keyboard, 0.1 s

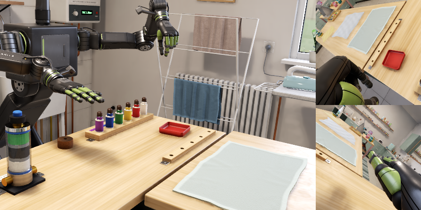R -216 346 1096, 38 88 -28, 71 -47 -53, 28, tips 55 104 75, 26 140 101, 5 154 102, -18 145 98, -40 123 85. L 39 194 1568, 0 100 0, -50 0 87, 8, tips 15 -30 125, 16 -64 126, 6 -43 74, -10 -40 66, -21 -39 59. Base. Camera 476, 2 26 96, 100 -6 0

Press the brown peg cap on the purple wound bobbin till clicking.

-
